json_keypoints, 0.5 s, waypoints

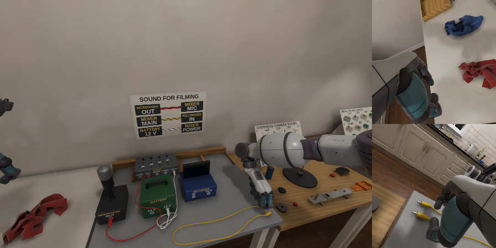R 585 -473 34, -13 1 -99, -99 7 13, 11, tips 24 36 134, 26 80 135, 9 54 93. L 611 418 337, 7 -24 -97, 25 -94 25, 11, tips 24 -36 133, 26 -80 135, 9 -54 93. Base. Head -14 24. Camera 202 -22 664, 89 -21 -41, -23 -97 0
{"right": {"points": [600.4, -474.9, 152.9, 599.9, -474.5, 31.9, 569.4, -472.2, 36.0], "thumb": [24.3, 36.1, 133.5], "index": [26.2, 80.2, 135.2], "middle": [8.7, 54.5, 92.8]}, "left": {"points": [603.2, 447.0, 453.0, 615.1, 403.5, 340.7, 607.6, 432.1, 333.0], "thumb": [24.0, -36.3, 133.0], "index": [25.9, -80.0, 135.2], "middle": [8.8, -54.4, 92.6]}, "base": [0.0, 0.0, 0.000], "head": [-0.237, 0.423]}

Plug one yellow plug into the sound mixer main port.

{"right": {"points": [598.4, -487.9, 133.3, 597.9, -487.6, 12.3, 567.1, -484.8, 16.4], "thumb": [24.8, 35.7, 132.8], "index": [26.2, 80.1, 135.3], "middle": [8.7, 54.2, 92.5]}, "left": {"points": [603.4, 446.8, 453.0, 615.1, 403.6, 340.6, 607.6, 432.0, 333.0], "thumb": [24.1, -36.4, 133.0], "index": [25.9, -79.8, 135.1], "middle": [8.8, -55.1, 93.0]}}
